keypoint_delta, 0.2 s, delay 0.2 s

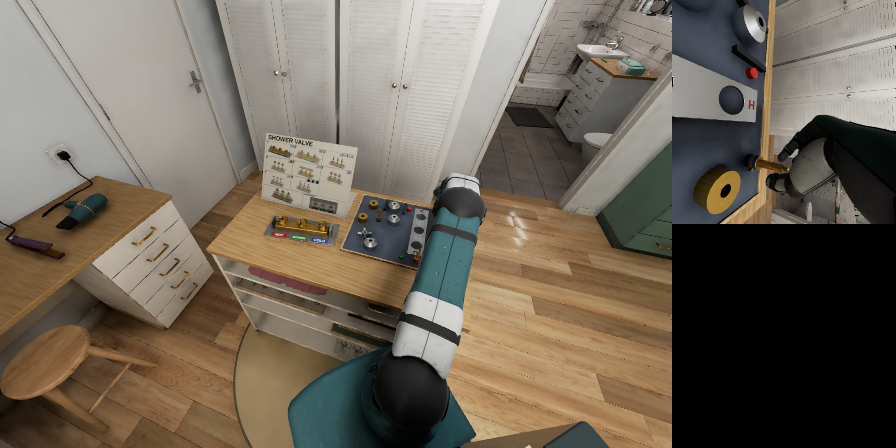R 464 704 805, 57 81 9, -27 8 96, 11, tips 15 28 125, 16 65 125, 7 43 74. Base. Head -21 46. Camera 774, 0 71 70, 100 1 0

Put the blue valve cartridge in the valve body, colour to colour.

R499500499498500507501499493t500506500i500497501m500500499 B500500500
